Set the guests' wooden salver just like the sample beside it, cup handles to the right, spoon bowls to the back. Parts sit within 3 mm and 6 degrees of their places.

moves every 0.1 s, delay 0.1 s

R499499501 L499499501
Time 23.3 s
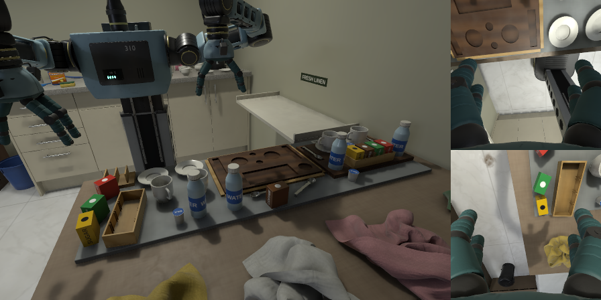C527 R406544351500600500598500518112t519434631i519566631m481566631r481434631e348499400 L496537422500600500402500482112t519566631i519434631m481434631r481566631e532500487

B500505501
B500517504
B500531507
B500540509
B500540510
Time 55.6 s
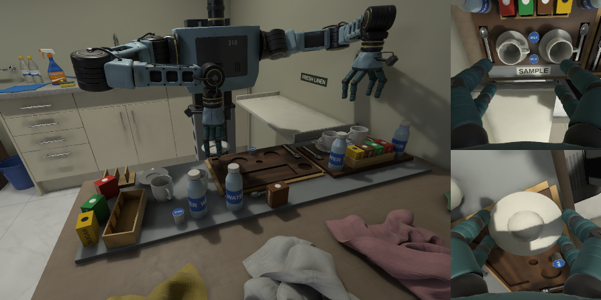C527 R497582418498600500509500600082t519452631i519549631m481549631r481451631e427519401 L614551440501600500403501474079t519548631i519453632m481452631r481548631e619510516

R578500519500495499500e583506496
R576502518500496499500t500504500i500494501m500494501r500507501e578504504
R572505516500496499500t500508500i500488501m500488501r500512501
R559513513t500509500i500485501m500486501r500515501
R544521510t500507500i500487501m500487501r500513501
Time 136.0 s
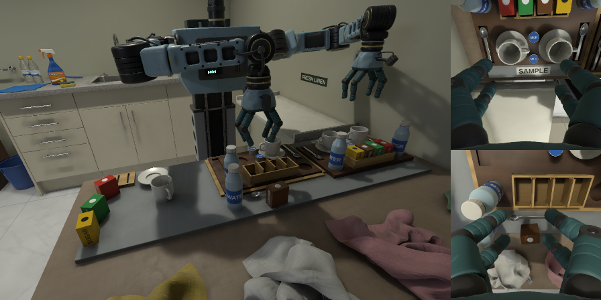C527 R515563388501600498595500532044t518470631i519530631m481530631r481470631e436514400 L613551440500600500403500474079t519548631i519453632m481452631r481548631e619510516

R427490468e445494510
R427493468501499501500
R427496467500498501500
R427498467500498501500
R427500467500498501500
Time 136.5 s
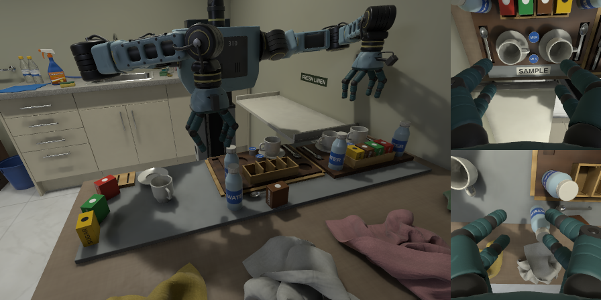C527 R485560372501600499594500534045t518470631i519530631m481530631r481470631e413513405 L613551440500600500403500474079t519548631i519453632m481452631r481548631e619510516

R427501467
R427502467500499501500e471499516
R427505467500499501500e476498515
R427508467500498501500
R428513468
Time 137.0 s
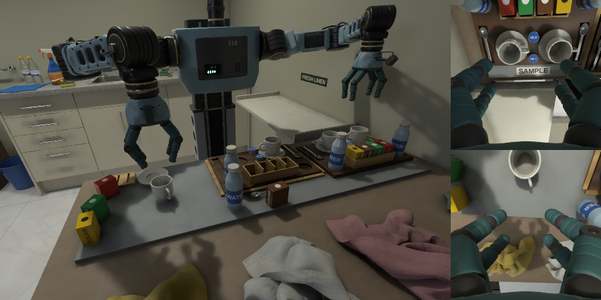C527 R455560356501600500593500536045t518470631i519530631m481530631r481470631e400513412 L613551440500600500403500474079t519548631i519453632m481452631r481548631e619510516

R430518469500499501500
R434525471500499501500
R440532473
R454538480
R468540487
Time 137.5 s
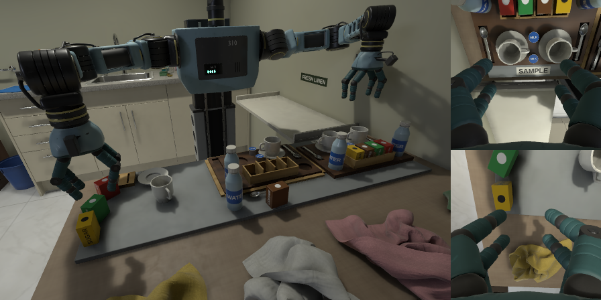C527 R427570342501600501592499538045t518470631i519530631m481530631r481470631e399517413 L613551440500600500403500474079t519548631i519453632m481452631r481548631e619510516

R483535493
R492527497
R498516500
hold
hold
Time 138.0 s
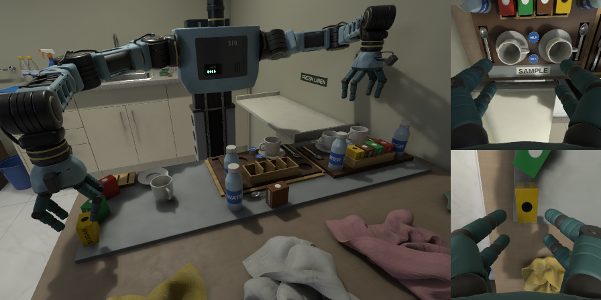C527 R421583339500600500592500538045t518470631i519530631m481530631r481470631e400520412 L613551440500600500403500474079t519548631i519453632m481452631r481548631e619510516

hold
hold
hold
R501499501
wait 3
R500505501500499500500
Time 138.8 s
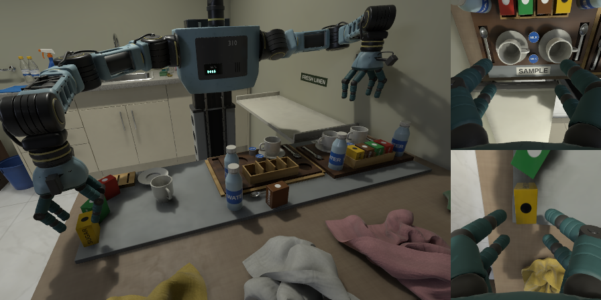C527 R422583339500600500592500538045t518470631i519530631m481530631r481470631e400520412 L613551440500600500403500474079t519548631i519453632m481452631r481548631e619510516

R500511501e503501498
R500517501e504502497
R500518501
R500516501
R500512502
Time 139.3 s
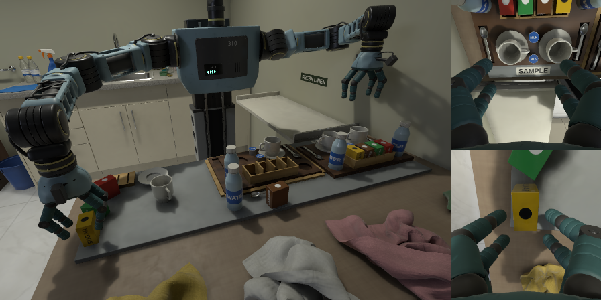C527 R422589339500600500592500539045t518470631i519530631m481530631r481470631e401522412 L613551440500600500403500474079t519548631i519453632m481452631r481548631e619510516

R500507501
hold
hold
Rt500506500i500494500m500494500r500506500
Rt500502500i500497500m500497500r500502500
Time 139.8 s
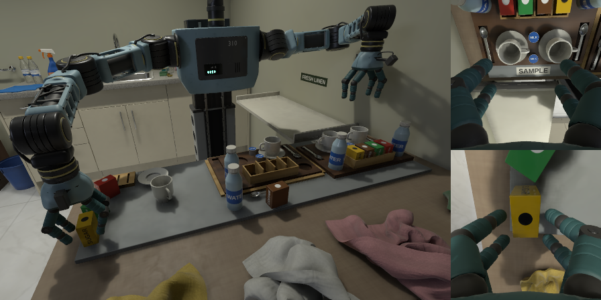C527 R422591339500600500592500539043t518471631i519530631m481530631r481471631e401522412 L613551440500600500403500474079t519548631i519453632m481452631r481548631e619510516

Rt500506499i500492499m500492499r500508499
Rt500506500i500495500m500495500r500505500
Ri500495500m500495500
Rt500505500i500496500m500495500r500504500
Rt500502499i500496499m500496499
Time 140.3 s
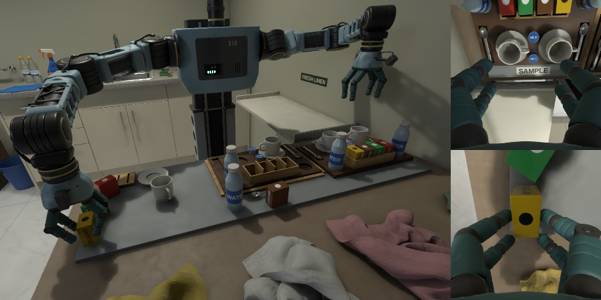C527 R422591339500600500592500539028t518478631i519523631m481522631r481478631e401522412 L613551440500600500403500474079t519548631i519453632m481452631r481548631e619510516

Rt500505498i500491497m500492497r500507498
Rm500493498r500507498
R500497501t500505499i500491498
R500493501
R499489501
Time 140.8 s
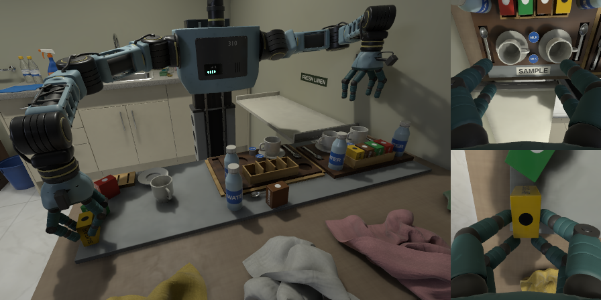C527 R422590339500600500592500539026t518479631i519521631m481514629r481485629e401522412 L613551440500600500403500474079t519548631i519453632m481452631r481548631e619510516

R499486502
R499485502
R500485501
R500490501
hold
